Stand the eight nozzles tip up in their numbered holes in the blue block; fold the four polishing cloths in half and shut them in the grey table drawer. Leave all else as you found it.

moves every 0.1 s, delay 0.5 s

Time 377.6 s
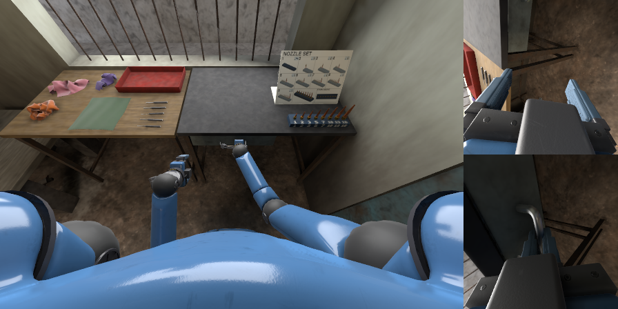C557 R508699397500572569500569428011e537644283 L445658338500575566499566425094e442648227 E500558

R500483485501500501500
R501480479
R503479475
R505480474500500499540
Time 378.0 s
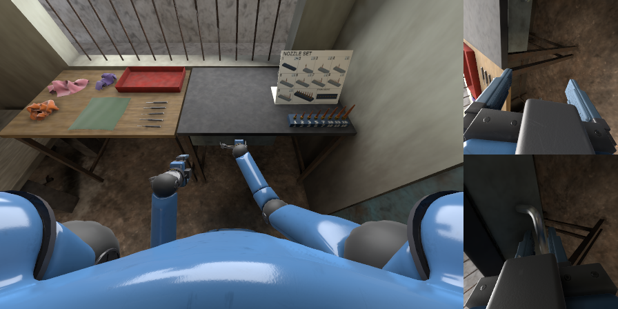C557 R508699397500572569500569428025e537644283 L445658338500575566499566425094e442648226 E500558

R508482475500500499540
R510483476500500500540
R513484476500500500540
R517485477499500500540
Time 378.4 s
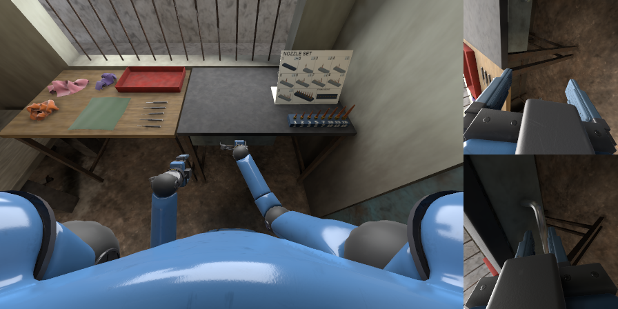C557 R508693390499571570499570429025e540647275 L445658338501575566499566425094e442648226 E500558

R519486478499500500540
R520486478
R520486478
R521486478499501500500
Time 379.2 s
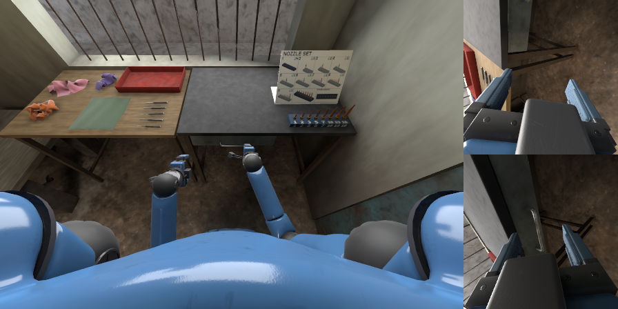C557 R519678369499572570500570428079e548651255 L445658338501575566499566425094e442648226 E500558

R520486478
R520487478
R516489483
R511493488499501500500
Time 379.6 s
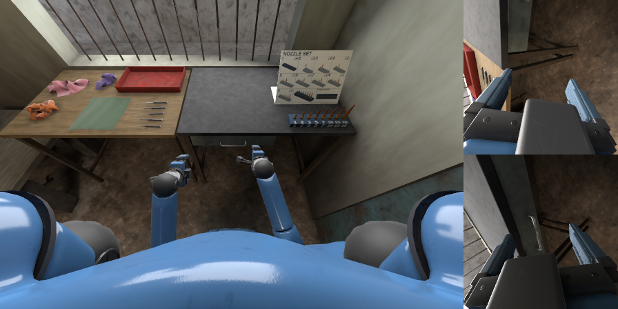C557 R528671358499572569499569428094e552651245 L445658338501575566499566425094e442648226 E500558

R505496494
hold
hold
hold
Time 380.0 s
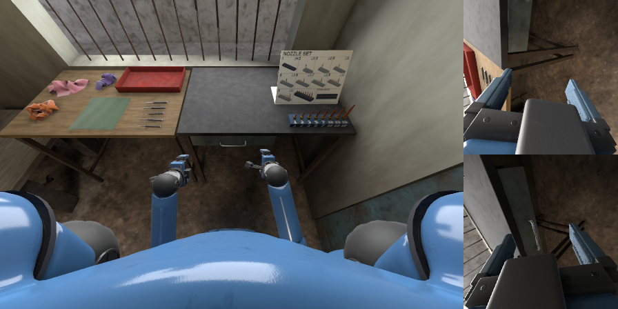C557 R537665348500573568500568427094e554650235 L445658338501575566499566425094e442648226 E500558

R501500500
hold
R500500500
hold
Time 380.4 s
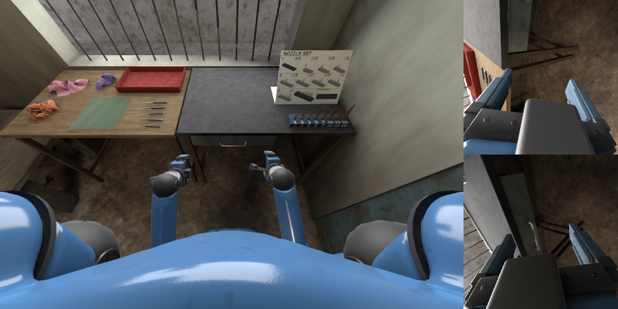C557 R540663345500573568499568427094e554650232 L445658338501575566499566425094e442648226 E500558

hold
hold
hold
hold
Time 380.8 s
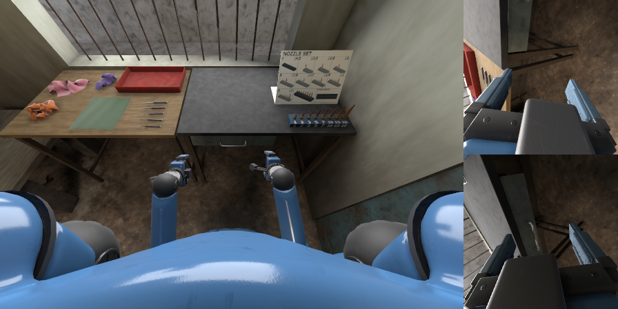C557 R540663345500573568499568427094e554650233 L445658338500575566499566425094e442648227 E500558

hold
hold
hold
hold
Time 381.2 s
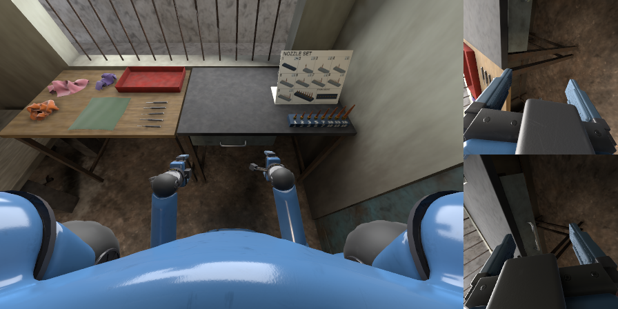C557 R540663345500573568499568427094e554650233 L445658338500575566499566425094e442648226 E500558

hold
hold
hold
hold
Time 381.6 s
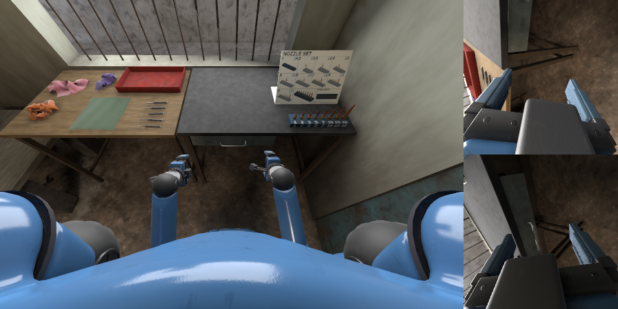C557 R540663345500573568499568427094e554650233 L445658338500575566499566425094e442648226 E500558

done
